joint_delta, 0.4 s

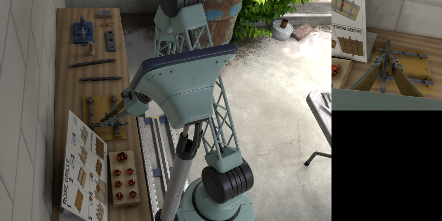R joints -20 40 138 109 42 2, 514 402 808, 1 67 -74, 100 0 1, 13. Torso joints 31. Base. Camera -533 453 2185, 61 -19 -77, -17 -98 11

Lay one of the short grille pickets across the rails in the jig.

R501503498498500500487 B500500500
